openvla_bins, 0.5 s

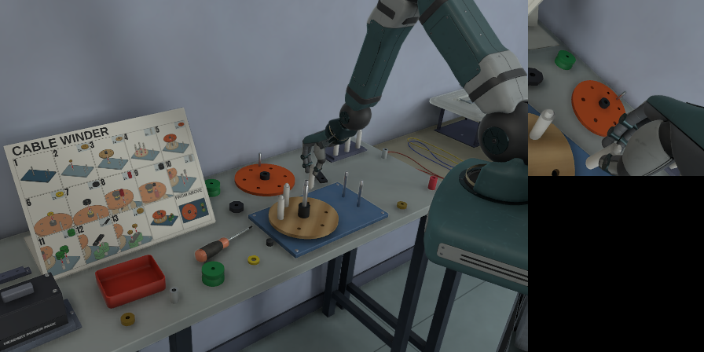R 134 -18 1403, -5 85 52, -56 -45 69, 7, tips 15 34 124, 24 56 125, 6 57 125. Base. Camera 787, 3 -87 -49

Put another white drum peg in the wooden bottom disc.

122 147 109 129 120 123 0 128 128 128 128 128 128 128 128 128 128 128 128
